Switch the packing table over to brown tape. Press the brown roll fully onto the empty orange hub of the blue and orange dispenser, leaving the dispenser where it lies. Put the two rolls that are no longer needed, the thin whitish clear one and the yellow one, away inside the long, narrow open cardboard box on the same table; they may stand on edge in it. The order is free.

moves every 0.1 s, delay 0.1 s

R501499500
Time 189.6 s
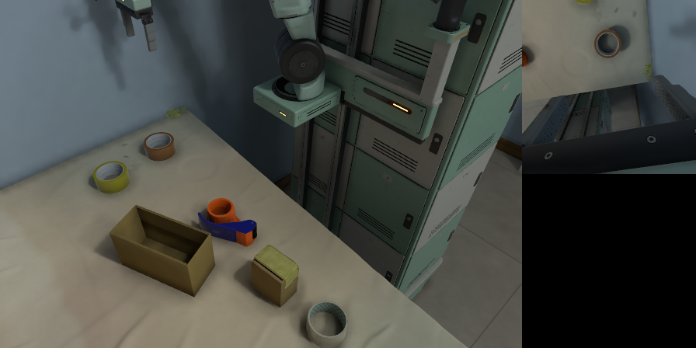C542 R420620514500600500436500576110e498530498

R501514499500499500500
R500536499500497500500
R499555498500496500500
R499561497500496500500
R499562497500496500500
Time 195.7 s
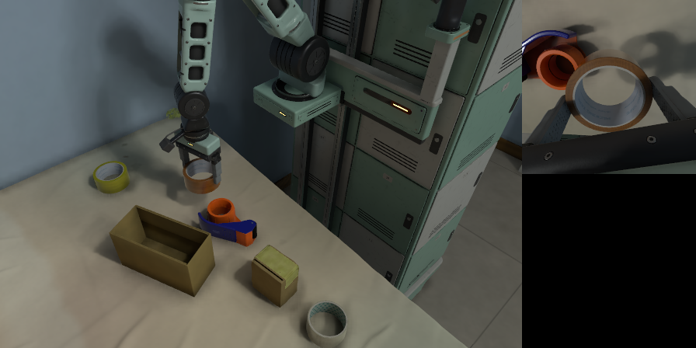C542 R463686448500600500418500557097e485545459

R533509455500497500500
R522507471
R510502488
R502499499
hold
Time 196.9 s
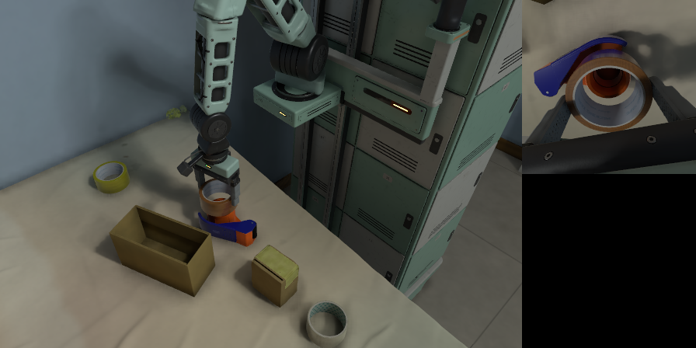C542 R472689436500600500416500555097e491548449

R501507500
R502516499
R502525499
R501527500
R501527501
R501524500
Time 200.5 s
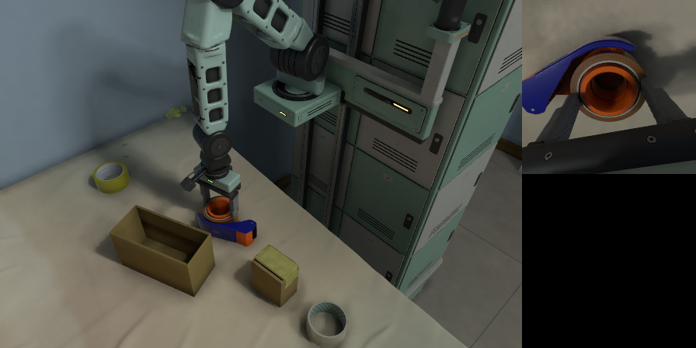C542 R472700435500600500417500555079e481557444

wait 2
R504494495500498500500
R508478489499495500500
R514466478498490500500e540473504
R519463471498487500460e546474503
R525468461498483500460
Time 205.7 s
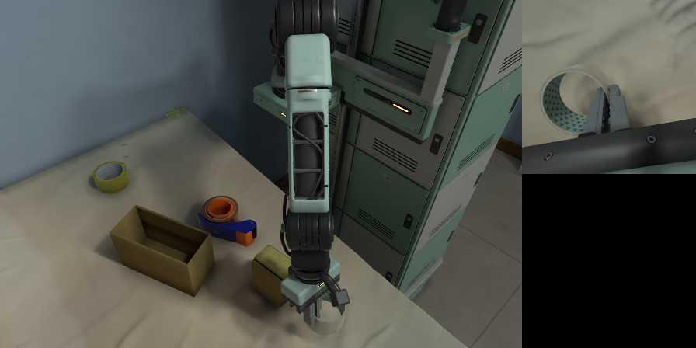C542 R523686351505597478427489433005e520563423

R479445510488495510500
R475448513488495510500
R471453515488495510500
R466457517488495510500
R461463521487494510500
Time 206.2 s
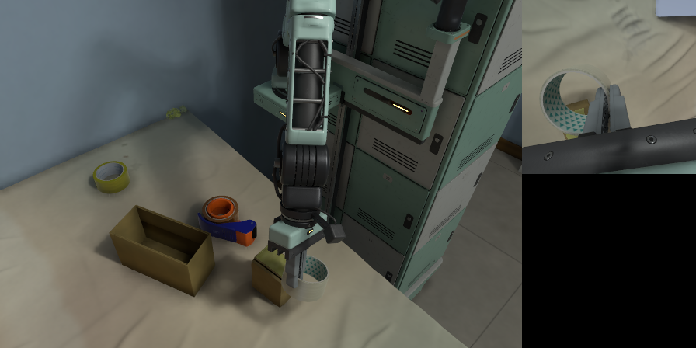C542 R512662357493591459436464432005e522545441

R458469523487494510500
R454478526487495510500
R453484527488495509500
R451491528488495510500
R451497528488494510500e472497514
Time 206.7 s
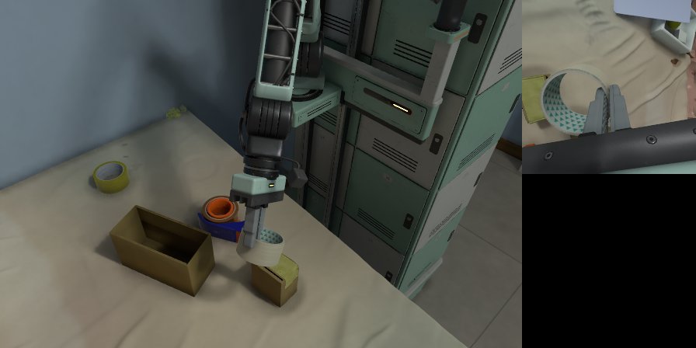C542 R490650369484578440450441436005e515537456

R451504528487494510500
R450507528487495510500
R453510528487495510500
R453512528488495510500
R453514528488494509500
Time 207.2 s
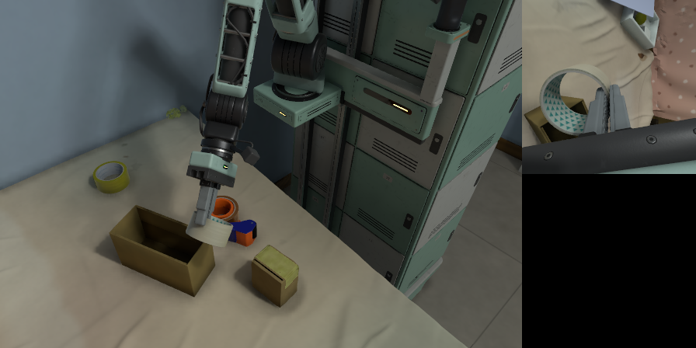C542 R466653382478561424468422447005e499541455

R456514525488495509500
R472509517491497506500
R489503508
hold
hold
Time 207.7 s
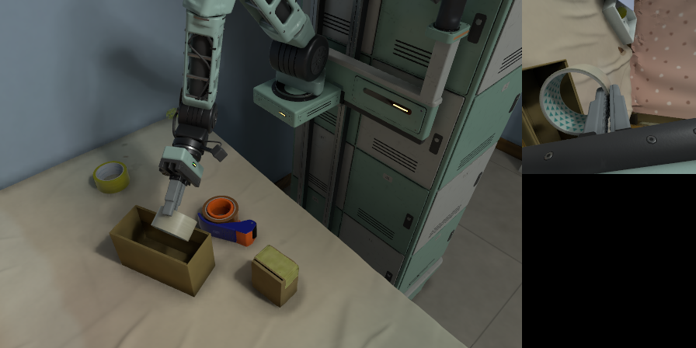C542 R452657391478547415479412457005e487548452

hold
hold
hold
R501499499
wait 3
R502516500500499500500
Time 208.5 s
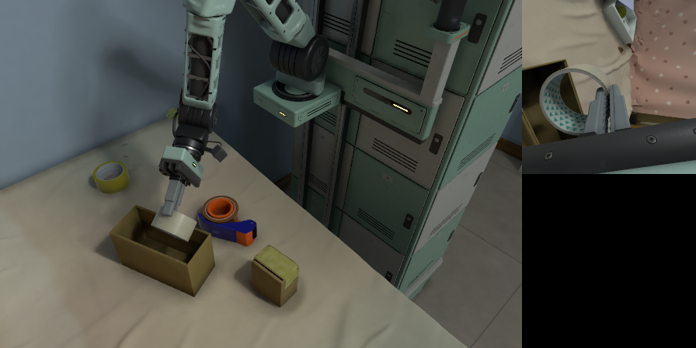C542 R452657390477547415479412457005e487548452

R503533500
R502545500
R501544500
R501540500
R501534500500500500510
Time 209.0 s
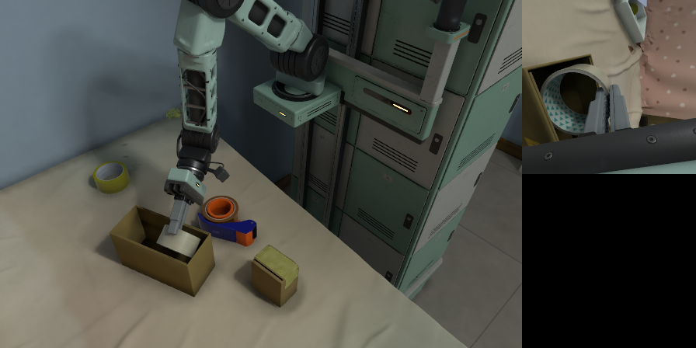C542 R452676390478547415479412457005e477564440

R501523500
R501512501
hold
hold
hold
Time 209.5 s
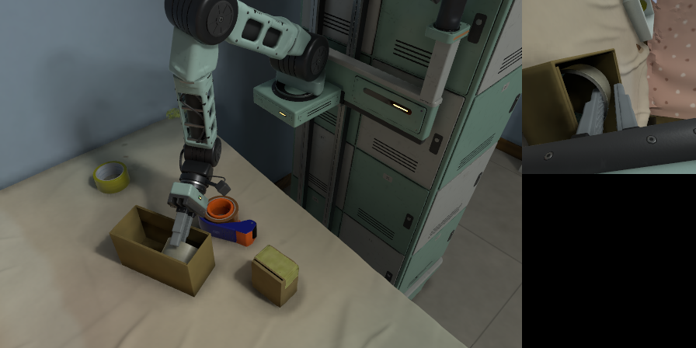C542 R453682390478547415479412457015e474570437

hold
R501499500
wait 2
R501503500507500497505
R500507499513500494508
R500508499517499492500
R500509500517500491500
R501510500517500491500
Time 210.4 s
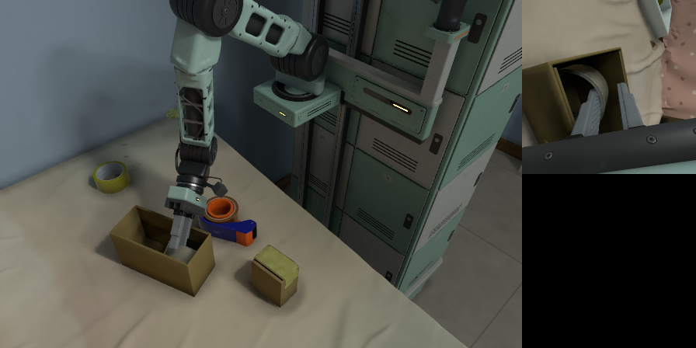C542 R452685390483562423473422443023e478564439

R501511500517500492500
R500512500518500492500
R500512500517500493500
R500508501511500495500
hold
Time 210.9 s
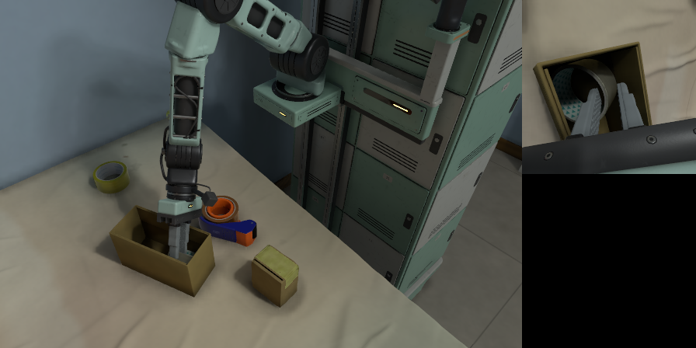C542 R452691389493582444463445425023e476562442

R501500501
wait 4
R501499501
hold
hold
hold
R501483510
R500467520501501500500
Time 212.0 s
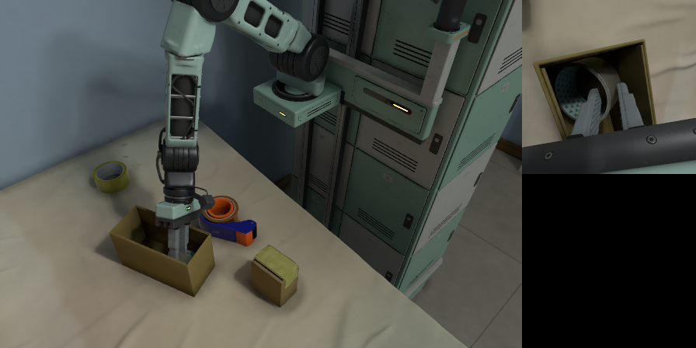C542 R452692390494583445463447424023e476561444

R495456527501502500500
R491459529502503498513
R482464532504505497500
R474470534505507497500e501479538
R466477536506509496500e508486520
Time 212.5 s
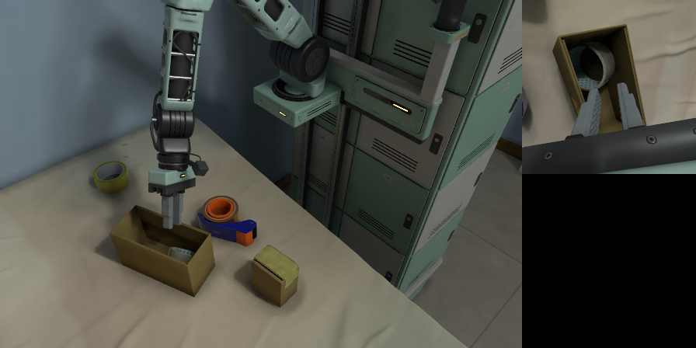C542 R447674403493586449457451424023e477547465

R461484539507510495500
R457490543508511495500
R455494545509511495500
R456499544508511495500
R456502544508511494500
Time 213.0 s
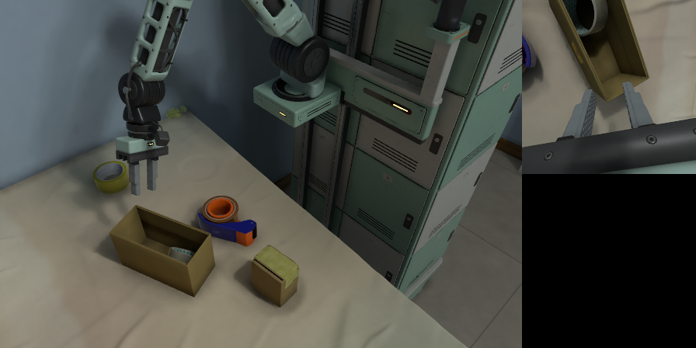C542 R427668423492592460442464427036e479546465

R455506545508512495500
R455507544509512495500
R455511544508512495500
R456513543508511495500e470527496
R457517543508511495500e467530498
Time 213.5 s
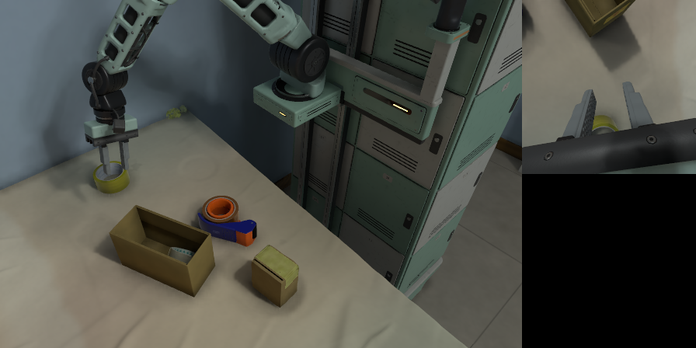C542 R405671444495596474425479437036e467556462

R458520542508511495500
R460525540508511495500
R462529539508511496500
R465534535508511496500
R468537534508511496500
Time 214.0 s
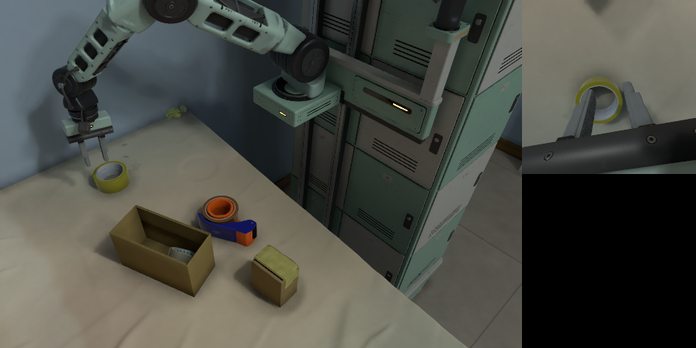C542 R386683464500599488414494450036e451575461

R478528522505508497500
R490513511
hold
hold
hold
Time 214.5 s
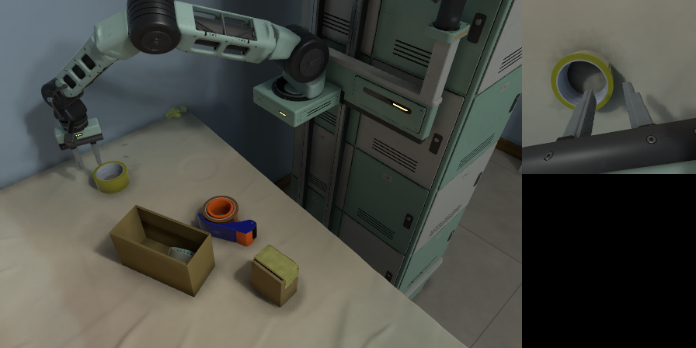C542 R378693471503600493410500457036e445585461

hold
hold
R501498499
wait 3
R502512499
R502525498501500500500e493516501
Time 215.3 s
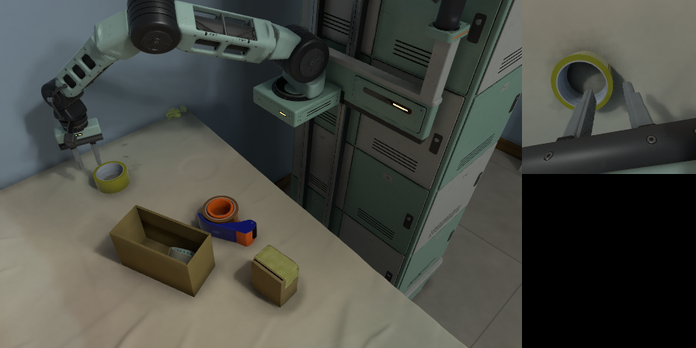C542 R378693471503600493410499457036e445586461

R502532498
R502528499
R502519499
R502510499
hold
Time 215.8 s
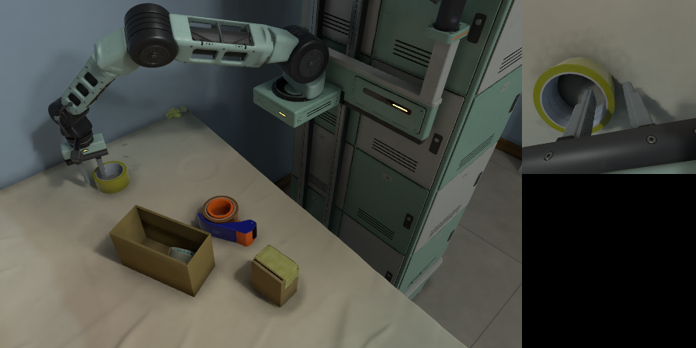C542 R378705470503600494410500457036e442593461

R501500500
hold
R501499500500500500464
hold
hold
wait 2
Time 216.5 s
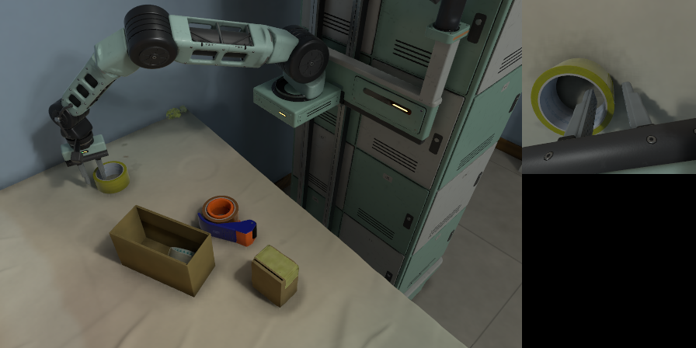C542 R378706470503600494410500457012e442594461

hold
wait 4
R502498501
hold
hold
R501499500
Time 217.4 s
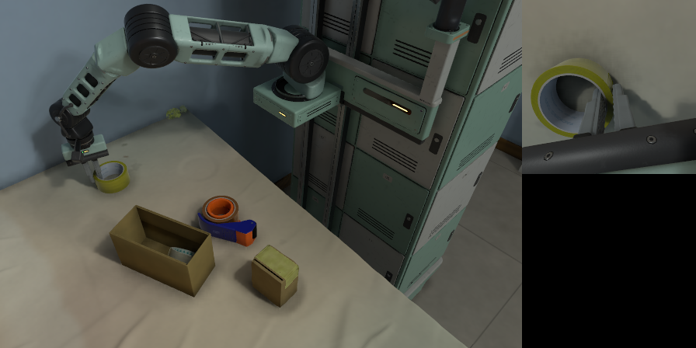C542 R378706470503600494410500457012e442593461

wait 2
R504480496498499502500
R507463491496497504500
R511451484493495507500
R516453478491493508500
R520455473489492510500e526446515
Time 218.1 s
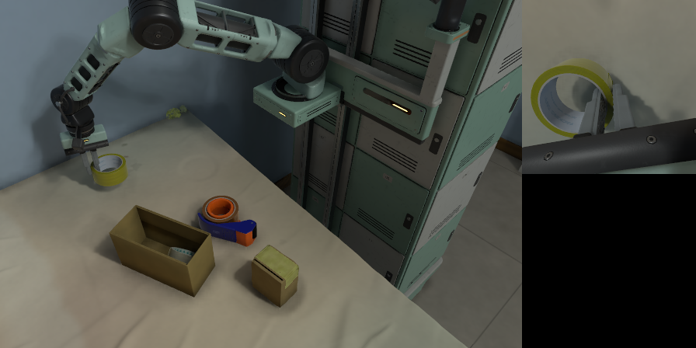C542 R382691465495599486413489453012e449578462

R523457469488491512500
R525459466487491513500
R527461464487490513500
R528463463487490513500
R530464461486490513500
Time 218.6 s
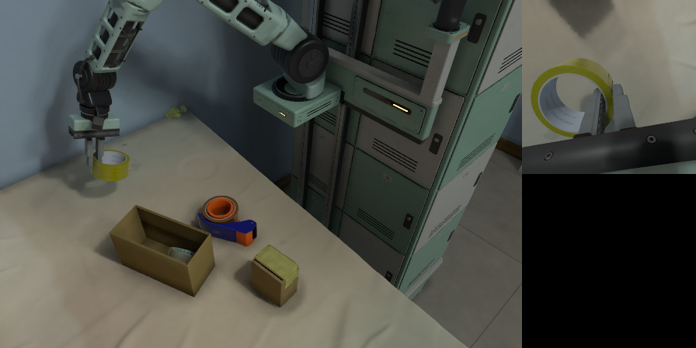C542 R393672449479591464426461445012e462555473

R531465460486490513500
R531467461486490513500
R532469459487490513500
R533472459487490513500
R534475457486489514500
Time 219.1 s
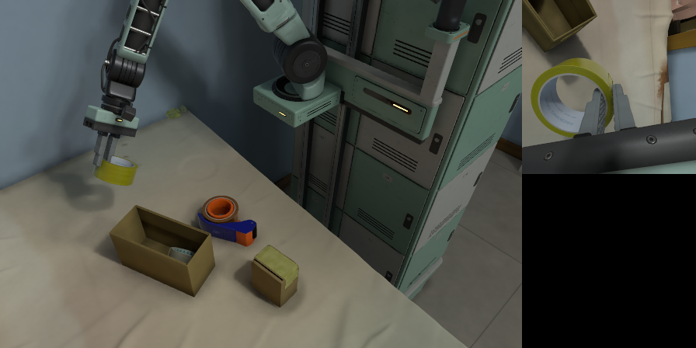C542 R408657429468574441446435446012e472544484

R534479457486490514500
R535485456486490514500
R535492457487490514500
R534502460487490514500
R531508462487491513500
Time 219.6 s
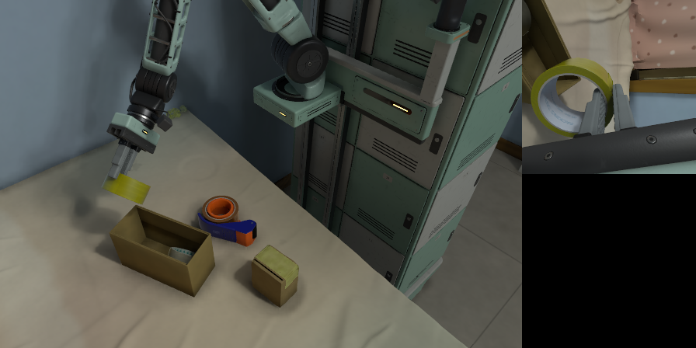C542 R424652408465551421472414456012e475545475

R521508475491494509500
hold
hold
hold
R503517499
R504534498
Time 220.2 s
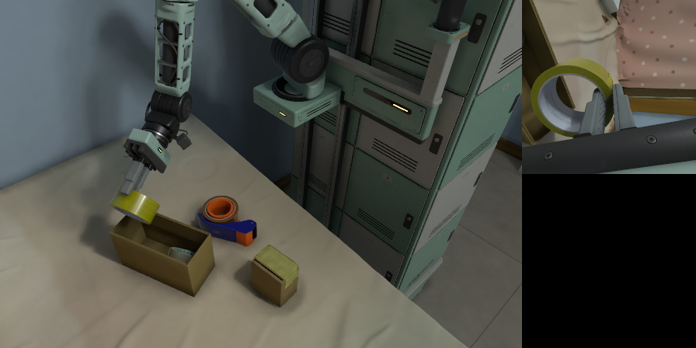C542 R429654402466542416481409462012e470550469

R503547499
R501546500
R501543501
R502537500500500500510
R501524500500500500508e485523494
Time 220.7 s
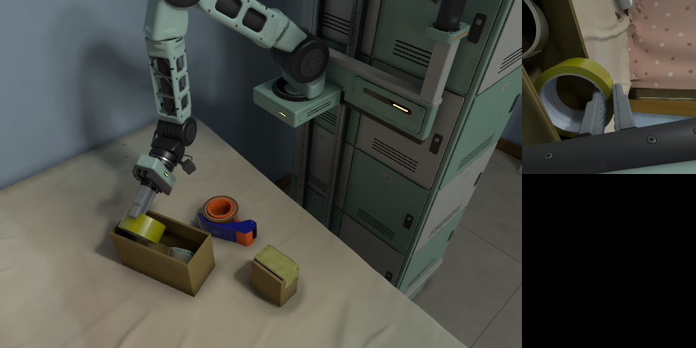C542 R429675401466542416481409462012e457568460

R501512501
hold
hold
hold
R501499500
hold
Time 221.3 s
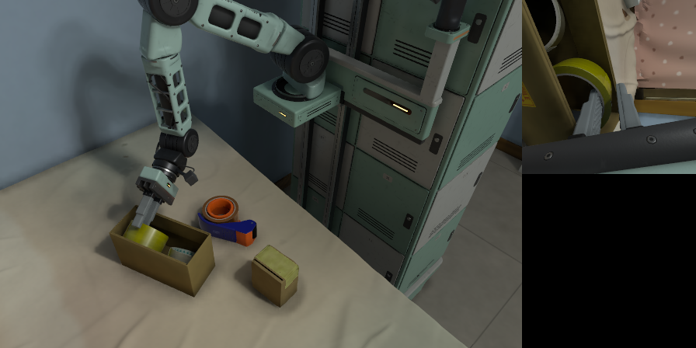C542 R430681402466542416481409462020e455571460

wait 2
R501503499507500497506
R501507497514500494508
R500509497518500492500
R500510498519500491510
R500510499519500491500
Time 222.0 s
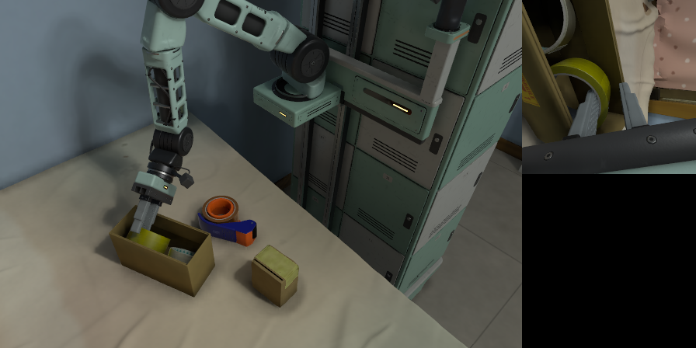C542 R429684401471562427473421445030e460565458

R501511499519500491500
R501512500519500491500
R501512501518500492500
R500508501512500495500
R501503501506500498500
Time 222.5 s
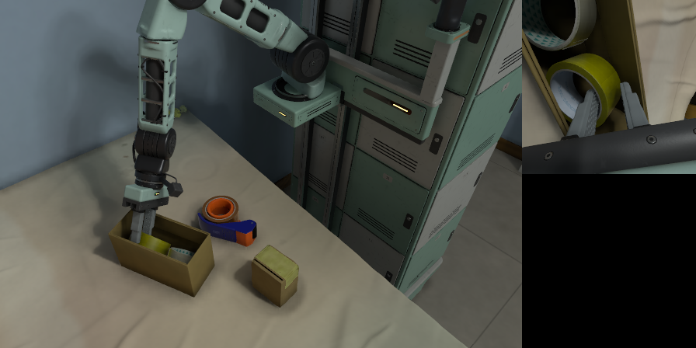C542 R429690400481583447464444425030e461563459

hold
hold
R501499500
R502492504
R505480510
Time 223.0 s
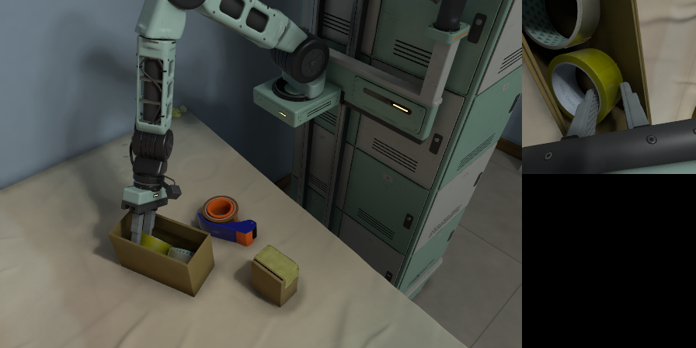C542 R429690401482584449464446424030e462563459

R507468516
R509462519
R511459519
R513456519
R515456518500500499540
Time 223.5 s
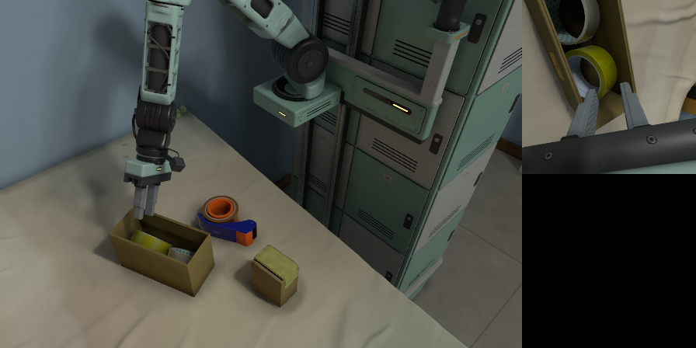C542 R433672409481584449464445424030e469549475

R517456518500500499540
R515464514500500500540
R509479508500500500540
R504494502500500500540
R501500500500500500540
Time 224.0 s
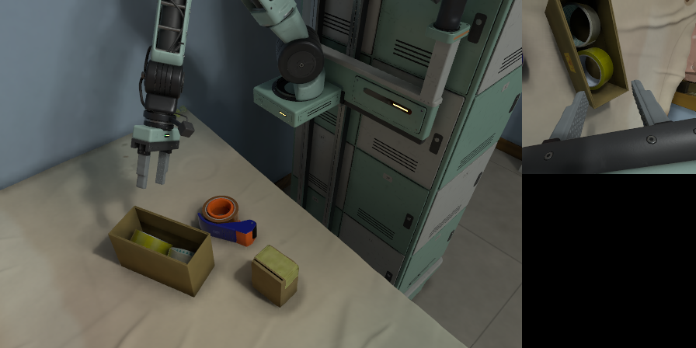C542 R438659415481584449463446425070e473542492

R502499499500500500540
R501499500
hold
hold
hold
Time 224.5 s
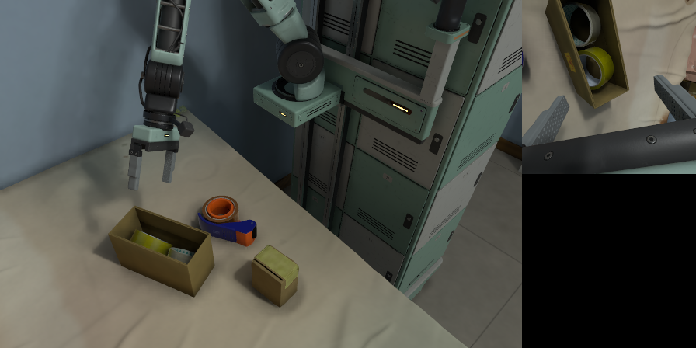C542 R438659414481584449463446425110e473542492

hold
hold
hold
R502500499
hold
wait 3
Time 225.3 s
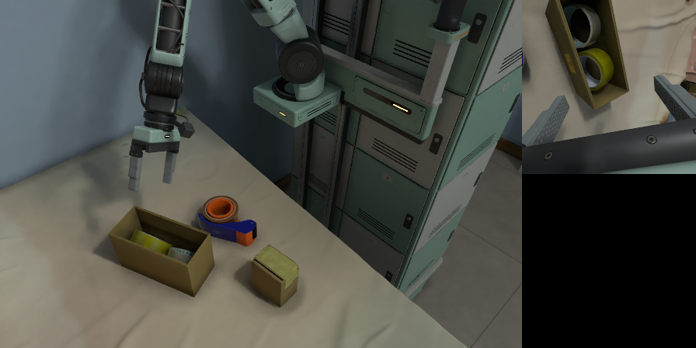C542 R438659414481584449463446425110e473542491

hold
hold
hold
hold
hold
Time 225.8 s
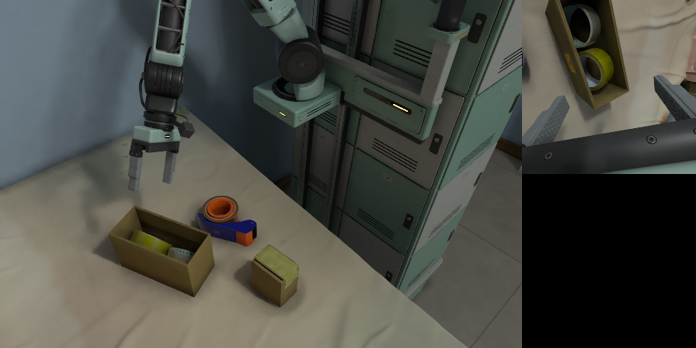C542 R438659414481584449463446424110e473542491

hold
hold
hold
hold
hold
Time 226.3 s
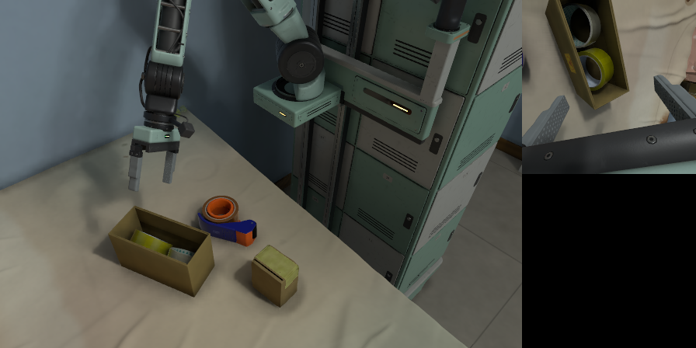C542 R438659414481584449463446424110e473542491

done
